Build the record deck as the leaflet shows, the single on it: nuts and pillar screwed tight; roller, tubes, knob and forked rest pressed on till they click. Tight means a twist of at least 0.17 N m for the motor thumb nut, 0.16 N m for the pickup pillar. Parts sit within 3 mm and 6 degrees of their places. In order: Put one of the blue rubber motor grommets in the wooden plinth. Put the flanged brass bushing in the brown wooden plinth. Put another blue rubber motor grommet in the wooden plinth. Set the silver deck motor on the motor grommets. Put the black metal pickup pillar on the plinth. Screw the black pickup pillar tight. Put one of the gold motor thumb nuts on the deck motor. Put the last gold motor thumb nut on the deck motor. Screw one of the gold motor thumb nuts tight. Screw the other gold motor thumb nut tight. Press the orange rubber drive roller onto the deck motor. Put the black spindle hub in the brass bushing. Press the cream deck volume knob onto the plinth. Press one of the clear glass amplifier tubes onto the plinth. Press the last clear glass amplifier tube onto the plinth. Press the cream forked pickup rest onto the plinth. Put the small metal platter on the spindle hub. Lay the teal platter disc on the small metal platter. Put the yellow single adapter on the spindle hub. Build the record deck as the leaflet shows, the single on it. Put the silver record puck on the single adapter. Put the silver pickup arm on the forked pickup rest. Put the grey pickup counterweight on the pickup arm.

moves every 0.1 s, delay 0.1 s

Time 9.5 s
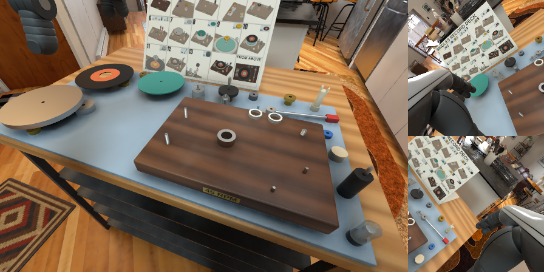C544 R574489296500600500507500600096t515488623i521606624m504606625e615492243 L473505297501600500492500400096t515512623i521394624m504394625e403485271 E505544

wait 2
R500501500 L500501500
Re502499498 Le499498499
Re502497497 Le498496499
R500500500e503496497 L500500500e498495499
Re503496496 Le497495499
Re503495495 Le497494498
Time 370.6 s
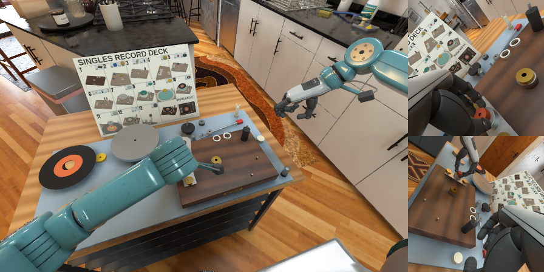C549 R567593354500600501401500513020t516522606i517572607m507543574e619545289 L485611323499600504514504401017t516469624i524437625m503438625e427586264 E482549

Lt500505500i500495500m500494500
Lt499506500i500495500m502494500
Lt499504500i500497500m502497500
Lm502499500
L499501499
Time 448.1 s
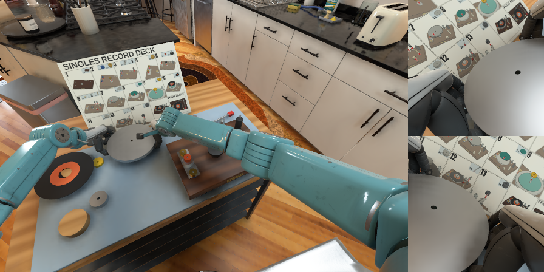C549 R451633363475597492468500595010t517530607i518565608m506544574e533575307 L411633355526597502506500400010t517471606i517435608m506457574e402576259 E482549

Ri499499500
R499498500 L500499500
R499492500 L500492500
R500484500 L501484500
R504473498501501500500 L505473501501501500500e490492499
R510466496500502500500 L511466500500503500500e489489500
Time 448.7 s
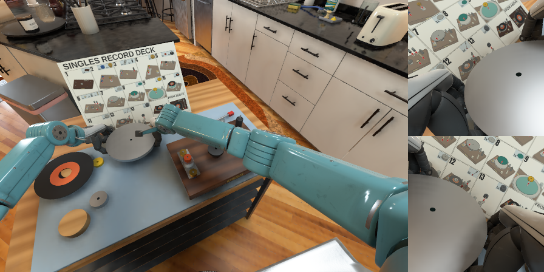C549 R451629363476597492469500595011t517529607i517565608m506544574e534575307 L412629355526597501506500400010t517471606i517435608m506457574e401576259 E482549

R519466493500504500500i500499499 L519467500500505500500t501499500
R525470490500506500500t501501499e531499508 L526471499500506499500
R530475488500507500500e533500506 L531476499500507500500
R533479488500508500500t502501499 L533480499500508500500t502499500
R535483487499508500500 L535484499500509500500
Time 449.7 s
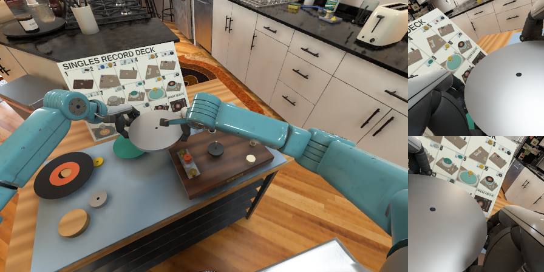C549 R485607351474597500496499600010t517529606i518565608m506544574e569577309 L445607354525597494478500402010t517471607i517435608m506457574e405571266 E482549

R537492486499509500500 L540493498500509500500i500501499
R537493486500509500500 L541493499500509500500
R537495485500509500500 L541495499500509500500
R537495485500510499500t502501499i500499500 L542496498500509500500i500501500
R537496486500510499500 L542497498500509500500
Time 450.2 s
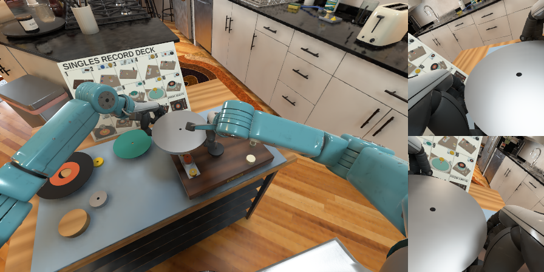C549 R505605343474596504513500599010t517529606i518565608m506544574e585577303 L466605353524597490462500407010t518471606i518436607m506457574e414570272 E482549

R536497486500509499500t502501500 L541498498500509500500
R536498486499509500500e528492488 L541499498500510500500
R535499486499509500500e528490487 L541500498500509500500
R533501487500509499500e525491486 L538502498500508500500t501498499
R528503489500508499500e521492487 L533504498500507500500e519491508
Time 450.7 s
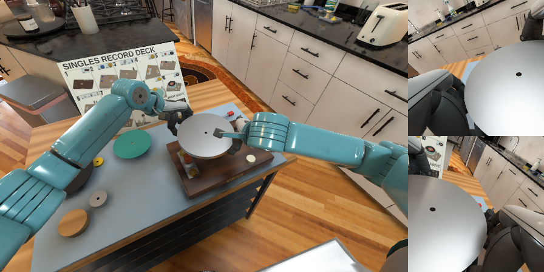C549 R524605336475597508528500596010t518529606i518565608m506544574e600573296 L487605352522596486448500415010t518471606i518436608m506457574e428568277 E482549

R516508494500505500500 L520509498500504500500e509492506
R506511499 L507511499e501496503
R500507500 L501508500e499498501
Lt502499500
hold
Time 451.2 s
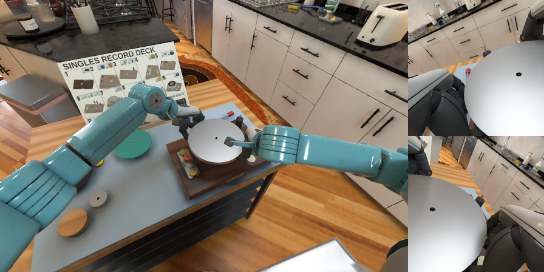C549 R528609334475597508532500595010t518529607i518565608m506544574e603573293 L492609352522596485445500417009t517470606i518436608m506457574e430566279 E482549

hold
Li500500501
R500498501
R501499502499500499500 L501501500499500500500
L502502501499500499500
R500500502 L501502501499500499500i500501499e501496503
R500501502 L500503500t501499500e498494503
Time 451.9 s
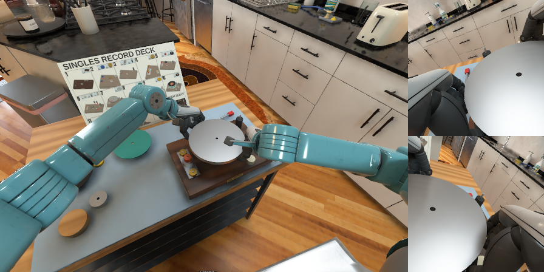C549 R528610334476597507532501595010t518529607i518565608m506544574e603573293 L492610352523596484444499417010t518471606i517435609m506457574e430565279 E482549

R500501501 L500503500e498495502
R499501501 L500503500i500501499e499497501
R499502501t501502499 L500503500e499497501
R500502501 L500503500e499497501
R500501500
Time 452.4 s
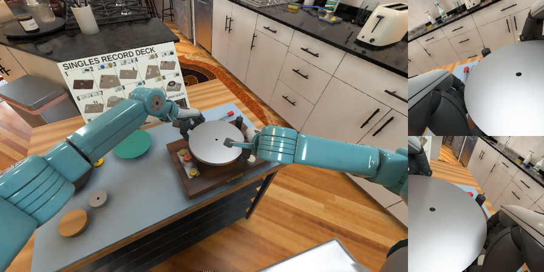C549 R528612334476597507532501595010t517529606i518565608m506544574e603573292 L492613352523596484444499417009t518471607i518436608m506457574e430563280 E482549

Lt501499499
hold
hold
R500503501 L500503499
R500507500 L500508499t501500499
R499509500 L500510499501500501500e500499500
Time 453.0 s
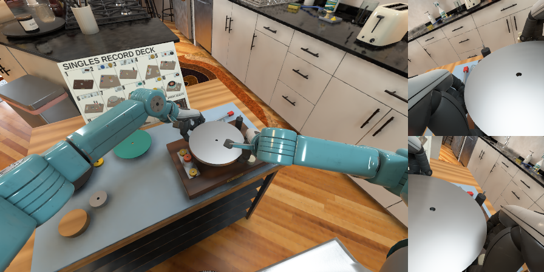C549 R529614334476597507532501595010t517529606i518565608m506544574e603574292 L492614352523596484444499417009t518471606i518436608m506457574e430564279 E482549

R499508500 L500509499e499497501
R499508500 L500508499e500498501
R500507500 L500507500e500500501
R500506501500500501500 L500506500e500499501
R500505501 L500505500501500501500e500498501
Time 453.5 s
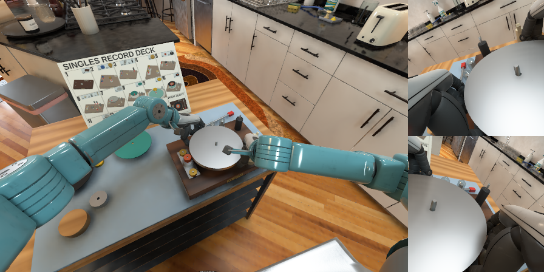C549 R528618334476597507532501595010t517529606i518565608m506544574e604575290 L492619352522596485444500417010t518471606i518436607m506457574e430563280 E482549

R499503500 L500503500t501499500e500497501
R500502500 L500503500e500498501
R502501502 L497501501e499498500
R505500504i500500499 L494501502
R509499504i500500499 L491500504i500500501
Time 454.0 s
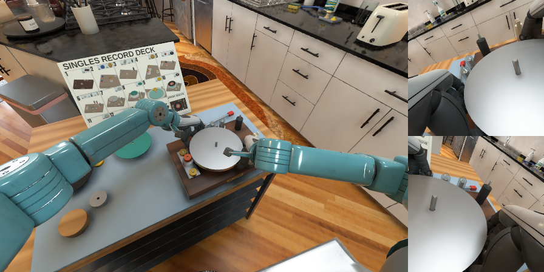C549 R529620335475597508532501595009t518530606i518564608m506544574e604575290 L492620353522597485444500417009t518470606i518436607m506457574e430562280 E482549

R510500503t501500500i500501500 L491500504t500500501
R507500501i500500501 L494500503
Rt499499501 Lt499501500i500500499
hold
hold
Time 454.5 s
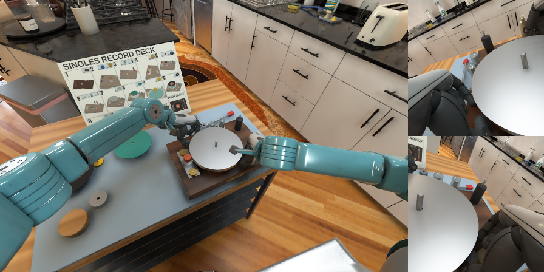C549 R532620336475597507532501595009t518530606i518565608m506544574e607573289 L489620354522597485444500417010t518471606i518436608m506457574e429562280 E482549

R500489500 L500489500
R499478501 L499480500
R494472502501499500500t500499500 L490481500500496500500
R487470504501497500500 L478488498500492500500
R473472509500494500500 L462495498500488500500
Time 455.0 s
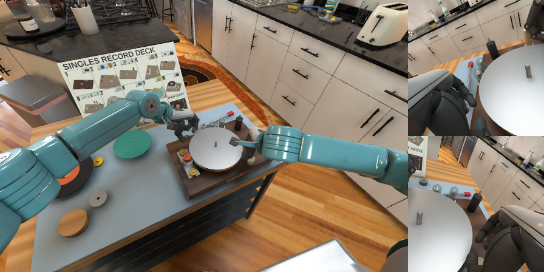C549 R529609337475597508530500595010t518529607i518565608m506544574e605572292 L485613354522597487449500414010t518471606i518435607m506457574e422559280 E482549

R461476513499491500500e468504527 L450499497500484500500
R453482516500489500500 L445501497500481499500e457497482
R450487517500489500500 L444502497500481499500e460496480
R448492517500488500500 L444504496500481500500
R448496517501488500500 L444505496499480500500
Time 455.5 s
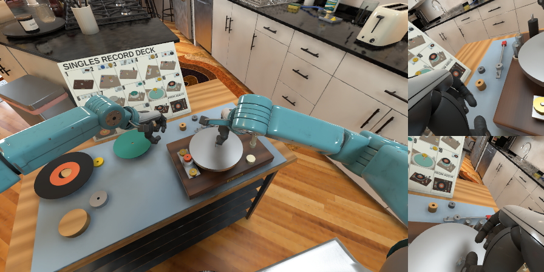C549 R505600345475597502512501599010t518529607i518565608m506544574e584574306 L456614352526597495480501402010t518471606i518435607m506457574e401558270 E482549

R448500517501488500500 L444506496499480500500
R448503517500488501500 L444507496500481500500
R448507517500488501500 L445510497500482500500
R448510518501488501500e460495508 L446511497500482500500e484501483
R449515517501488501500 L452514497500483500500e488501486
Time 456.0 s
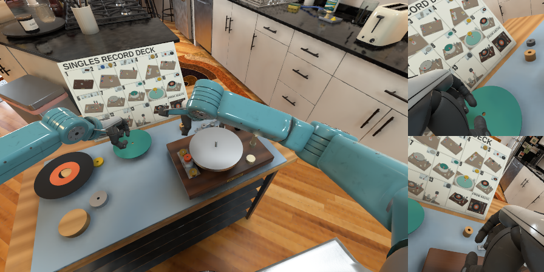C549 R480602353475597497491501600010t518529607i518565608m506544574e565574311 L429617351526596503513500401010t518471606i518435607m506457574e391560260 E482549

R451519517501489501500 L459515498500486501500
R454525516501490501500 L472517498500490501500
R458530514501490501500 L484516499500494500500
R468534511501492501500 L493510500
R479535508501495501500 L498503500
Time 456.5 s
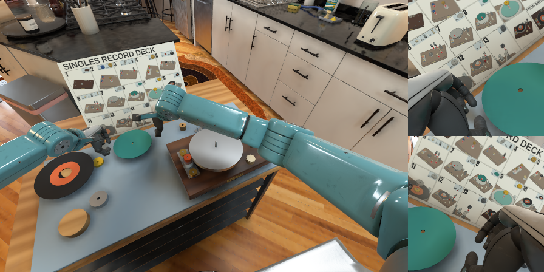C549 R453616361476597492470501595010t518529607i518565608m506544574e539572311 L413626350525596508532500405010t518471606i518435607m506457574e388562255 E482549

R489531504
R495524502
R499515501500500500500
hold
hold
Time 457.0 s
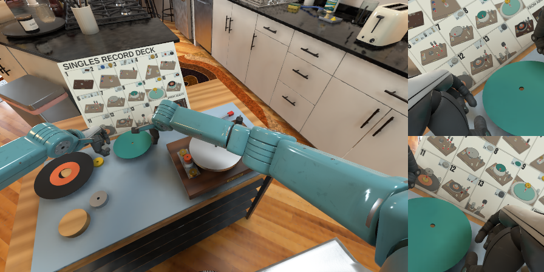C549 R450626363476597492468500595010t518529607i518565608m506544574e534574308 L413626350525597508532500405010t518471606i518435607m506457574e387562255 E482549

hold
R501503501 L501504500
R502507501500500501500 L502508500500500501500
R501510500 L501510500
R501511500 L500511500
R500510500 L499511500
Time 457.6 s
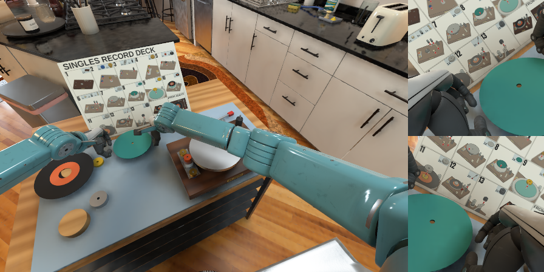C549 R450629363475596492468500595010t518529607i518565608m506544574e533575307 L413629350524597508532500405010t518471606i518435607m506457574e389564255 E482549

R500509500 L500510500
R499507500 L502507501
R497505499 L503504501
R496503499 L504502501
R494501498 L505501502
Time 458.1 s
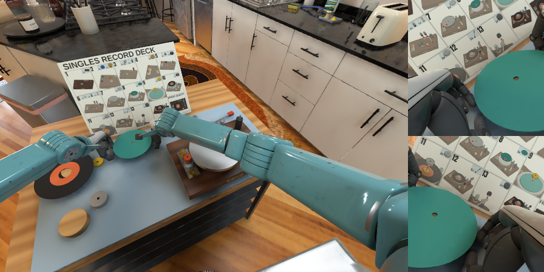C549 R450633363475596492468500595010t518529607i518565608m506544574e531576306 L414633350524597508532500405010t518471606i518435607m506457574e390566256 E482549

R492499498 L507500503
R492499498 L508499503
hold
R499500499
L500500500
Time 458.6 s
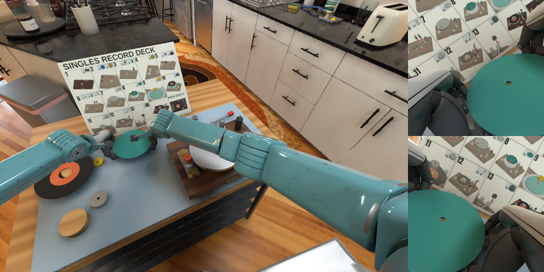C549 R447633362475596492468500595010t518529607i518565608m506544574e529575305 L417633351524597508532500405010t518471606i518435607m506457574e392567257 E482549

hold
hold
R500493500 L500493500
R500484500e507495507 L501484500
R504473499e514494510 L505474499
R510468498e521495511 L510468498
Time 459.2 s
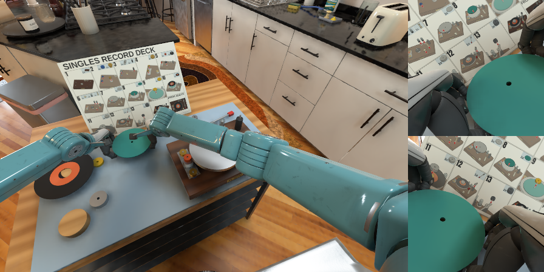C549 R447628362475596492468500595010t518529607i518565608m506544574e532573308 L417629351524597508532500405010t517471606i518435607m506457574e390564257 E482549

R519468497 L518467496
R526472495 L526471495e497489503
R531476494 L531476494e501491506
R533479493 L534480493e504495507
R536483493 L536483493e507497509
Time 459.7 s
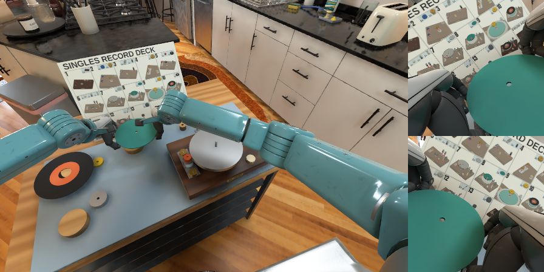C549 R459613359475596492468499595010t518529607i518565608m506544574e549573312 L429613349524597508532500405010t517471606i518435607m506457574e389559259 E482549

R537487492 L537485493
R538488493 L538488493500500500500
R538490493 L538489492
R538491492 L539490492
R539492492 L539491493
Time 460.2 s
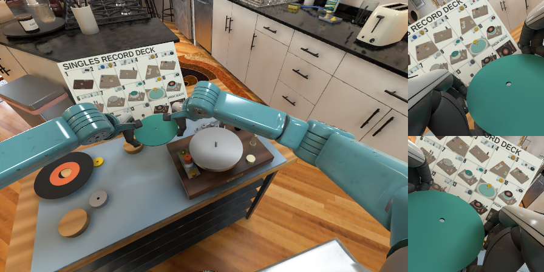C549 R479606355475596492468499595010t518529607i518565608m506544574e570573311 L449606345524597508532500405010t517471606i518435607m506457574e396560265 E482549

R539493492e539493493 L539493493e519499515
R539494493e539491491 L539494492e520499515
R539495493e538491489 L539495492e522501514
R539496492e537490486 L540496492e524502514
R539497492e537488485 L540497492e526502514
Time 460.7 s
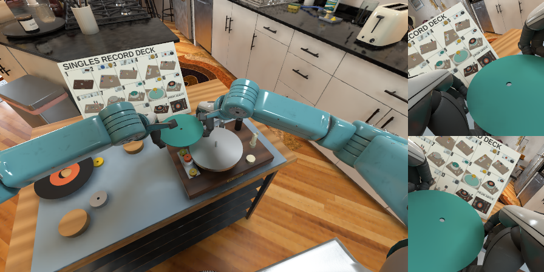C549 R500603351475596492468499595010t518529607i518565608m506544574e591569306 L471603341524597508532500405010t517471606i518435607m506457574e407560273 E482549

R539498492 L539498492e527502513
R539499492 L539499492e528503511
R537501493 L537500493e529503510
R528507494 L528507494e522505506
R518513496 L518513496e514507501
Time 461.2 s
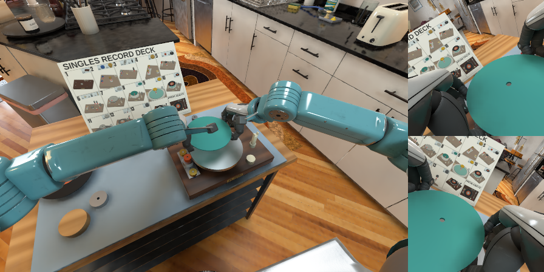C549 R521602347475597492468499595010t518529607i518565608m506544574e608561296 L491602337524597508532500405010t517471606i518435607m506457574e421562278 E482549

R508516499 L507516499e507507498
R502516500 L502515500
R500510500 L500510500
hold
hold
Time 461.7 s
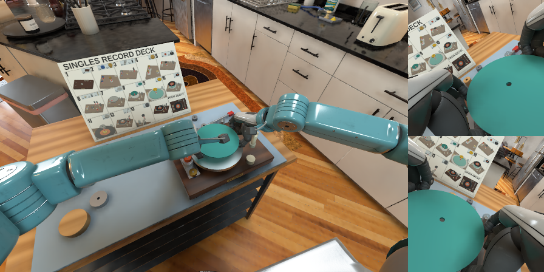C549 R524609346475596492468500595010t518529607i518565608m506544574e610562294 L494609336524597508532500405010t517471606i518435607m506457574e424565278 E482549

hold
L500500500
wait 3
R499501501 L500502500501500499500
R499503501501500499500 L500505500
R500504501 L500505500
R500504500 L500504500
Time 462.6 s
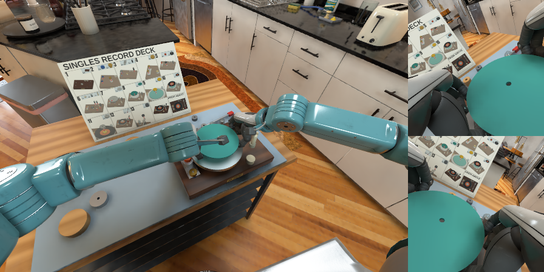C549 R524610346476597493468499595010t518529607i518565608m506544574e609563294 L494610336525596509532500405010t517471606i518435607m506457574e423566277 E482549

R500504500 L500504500
R500504500 L500504500
R500504500 L500504500
R500504500 L500503500
L500502500
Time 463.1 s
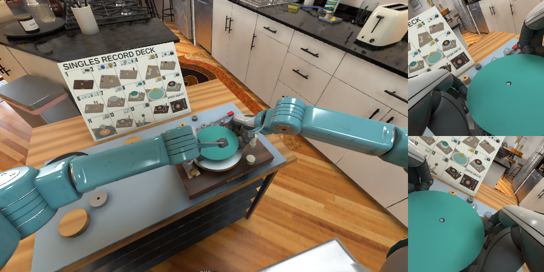C549 R524612347476597493468499595010t518529607i518565608m506544574e609564294 L494613336525596509532500405010t517471606i518435607m506457574e423567277 E482549

hold
hold
hold
R500501500
R500501500500500501500
R502501500 L498500500499500500500
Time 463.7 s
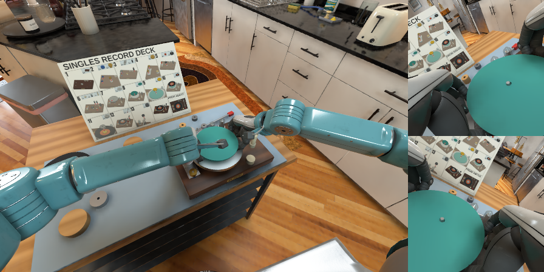C549 R524613347475597493468499595010t518529607i518565608m506544574e609564293 L494613336525596509532500405010t517471606i518435607m506457574e423567276 E482549

R504500500 L497500499
R504500500 L496500499
R503501500 L496500498
R503501501 L496500498
R503500501 L497500499
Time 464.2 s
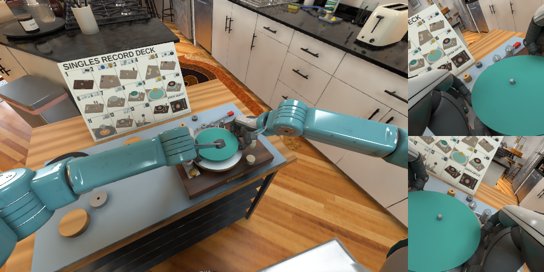C549 R525613347475597493468499595010t518529606i518565608m506544574e610563293 L492613335525597508532500405010t517471606i518435607m506457574e422567276 E482549

R503500500 L497500499
R503500500 L497500499
R503499501t499500500 L497499499
R502499501 L498499499
R501499501
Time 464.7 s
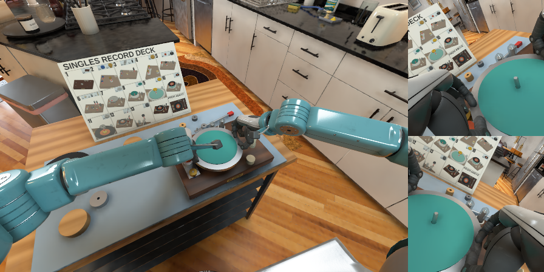C549 R527613347475597493468499595010t517529606i518565608m506544574e611562292 L491613335525597508532500405010t517471606i518435607m506457574e420567275 E482549

L499500500
hold
hold
R500491500 L500491500
R500482500 L500481500
R500477499 L500476500e498486506
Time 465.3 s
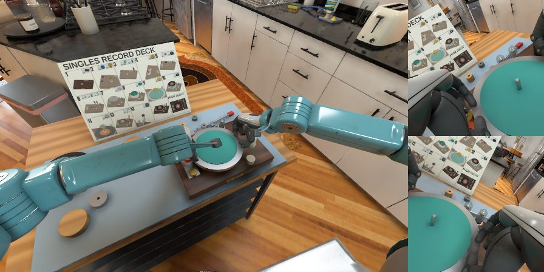C549 R527609347475597493468499595010t517529606i518565608m506544574e612560292 L490609335525597508532500405010t517471606i518435607m506457574e420566276 E482549

R500477500 L500477500
R500485500 L500486500
L500495500
hold
hold
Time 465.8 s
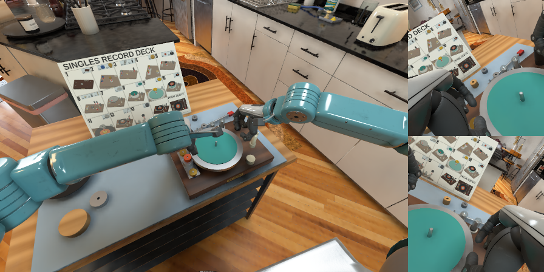C549 R527602347475597493468499595010t517529606i518565608m506544574e612558293 L490602335525597508532500405010t517471606i518435607m506457574e419562278 E482549

R500500500 B500501501
B500509510
B499524525
B498539540
R496499499500500499500 B498548549
B498549550
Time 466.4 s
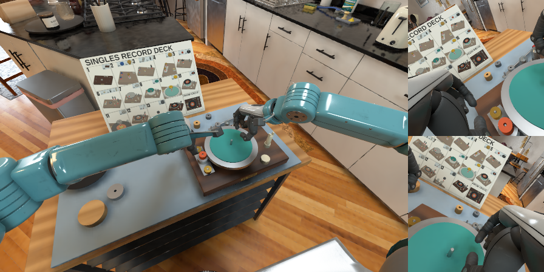C549 R527602347475596492468499595010t517529606i518565608m506544574e608558294 L490602335525597508532500405010t517471606i518435607m506457574e415562275 E482549

R501500500 B498543543
B499530531
B500514515
hold
hold
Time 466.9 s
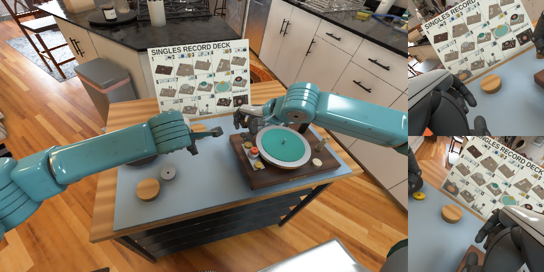C549 R527602347476597492468499595010t517529606i518565608m506544574e613558293 L491602335525596508532500405010t517471606i518435607m506457574e420562278 E482549

hold
hold
hold
hold
R500490500t501499500i500501500 L496493497500503501500
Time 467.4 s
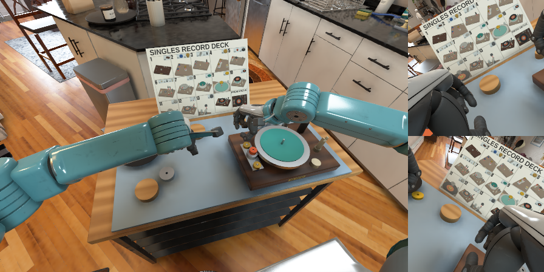C549 R527602347475597492468499595010t517529606i518565608m506544574e612558293 L490602335525597508532500405010t517471606i518435607m506457574e419562278 E482549

R499479500t500492502i499507500 L490487493500507502500
R499473500t499490500i498511500 L484486489499512502500
R495475501t499490500 L480489485499516503500
R480488505501499498500t498495499i499505499 L478491483499517504500
R464503508501498496500t500498499 L477493483499517504500
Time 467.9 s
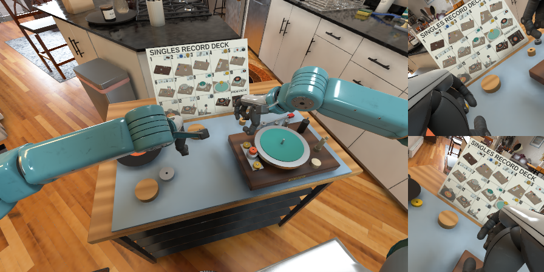C549 R525592348475597493468499595026t516519607i516575608m506544574e609557297 L483597329522598503513500401010t517471606i518435607m506457574e406558274 E482549

R454513511501498495500t500499500 L477495483499518504500
R451517511502498494500 L477496483500518504500e470488483
R450519511502498494500 L477496483500518503500
R451520511502498495500 L477497483500518503500
R451521511503498495500e450509514 L477497483500517504500
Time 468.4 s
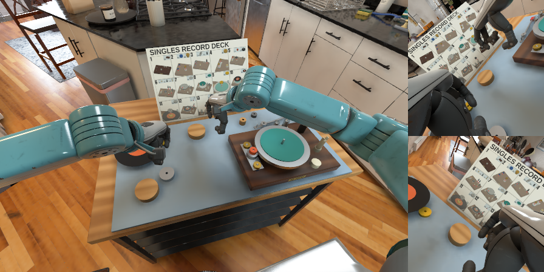C549 R501599353485599494464501593028t516517607i516576607m506544574e582568310 L470594319515599497480500402010t517471606i518435607m506457574e391552264 E482549

R452523510503499495500e450506511 L477498483500517504500
R453524510503499496500 L477498482501518503500
R454526511502498496500 L477498482501518503500
R455528510502498496500 L477498483501517504500
R458530510503498496500 L478499483502518504500
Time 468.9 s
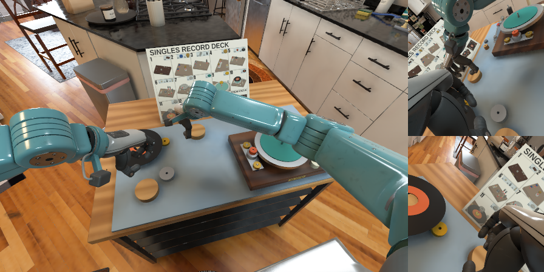C549 R476613359495600497461501592028t516517607i516576607m506544574e554571314 L458593310507600496449500414010t517471606i518435607m506457574e379548251 E482549

R465531508503499497500 L477500482502518503500
R474529506502499497500 L477500482502517502500
R484526504 L480499484502516502500
R492521503 L484499487502513502500
R497513501 L490500492501508502500
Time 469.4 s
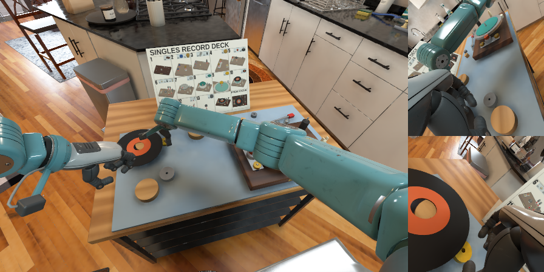C549 R461627362500600499459501591028t516517607i516576607m506544574e537573310 L446592301501600500425501434010t517471606i518435607m506457574e372545238 E482549

hold
hold
hold
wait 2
R501500500
hold
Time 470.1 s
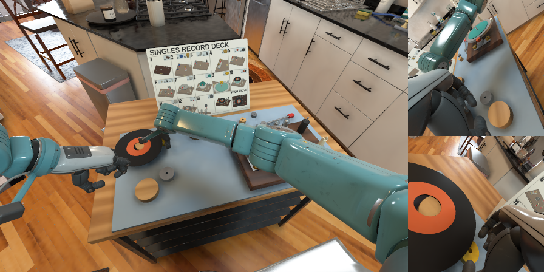C549 R461629363500600500459500591028t516517607i516576607m506544574e537573309 L444593300500600500422500437010t517471606i518435607m506457574e372545237 E482549

hold
hold
R500504501
R500507501
R500509500501500500500
R500510500t500504499i500497500
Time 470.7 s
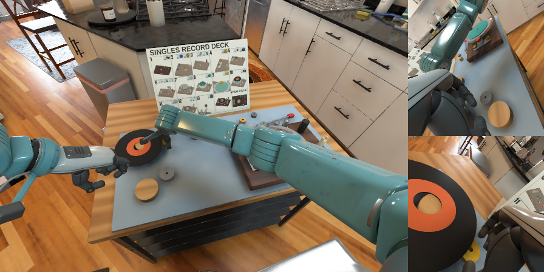C549 R461631363500600500459500591028t516517607i516576607m506544574e537574309 L444593300500600500422500437010t517471606i518435607m506457574e372545237 E482549

R500509500t501506499i501495500
R500507500t501505500
Ri501495500
Rt500499500i500498500
Rt500500499i500498500m500500499
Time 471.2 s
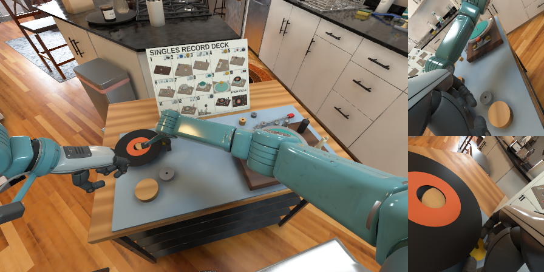C549 R461634363500600501459499591021t517522606i517571607m506544574e536575308 L444593300500600500422500437010t517471606i518435607m506457574e372545237 E482549

Rt500504499i501495499m500500497
Rt500507499i501493498
Rm500500497
R501501500t501509498i501492498m500500497
R505501500m500500497
